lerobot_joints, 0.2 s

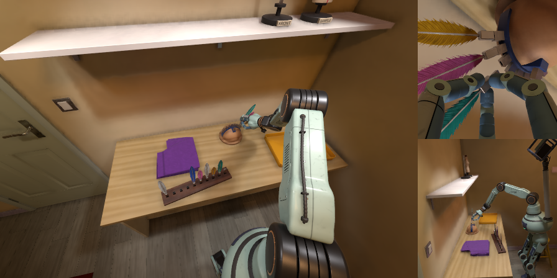R joints 38 61 80 -79 -43 -44, 641 -323 151, 81 18 -56, -19 98 4, 9, tips 0 -13 146, 10 5 145, -12 6 146. Torso joints 304. Base. Camera 42 179 834, 60 -26 -76, -40 -92 0
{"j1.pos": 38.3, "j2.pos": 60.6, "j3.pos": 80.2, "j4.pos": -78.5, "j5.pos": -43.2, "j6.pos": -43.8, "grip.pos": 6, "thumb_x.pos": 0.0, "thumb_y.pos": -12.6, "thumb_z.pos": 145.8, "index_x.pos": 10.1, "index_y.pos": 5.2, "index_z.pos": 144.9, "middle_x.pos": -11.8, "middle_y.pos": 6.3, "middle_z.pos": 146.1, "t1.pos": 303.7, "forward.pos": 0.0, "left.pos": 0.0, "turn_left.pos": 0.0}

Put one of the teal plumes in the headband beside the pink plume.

{"j1.pos": 37.3, "j2.pos": 62.1, "j3.pos": 78.4, "j4.pos": -77.4, "j5.pos": -42.3, "j6.pos": -43.9, "grip.pos": 0, "thumb_x.pos": -1.0, "thumb_y.pos": -1.7, "thumb_z.pos": 139.7, "index_x.pos": 9.3, "index_y.pos": 3.7, "index_z.pos": 144.3, "middle_x.pos": -2.5, "middle_y.pos": -6.5, "middle_z.pos": 139.0, "t1.pos": 303.8, "forward.pos": -0.2, "left.pos": 0.1, "turn_left.pos": 0.0}
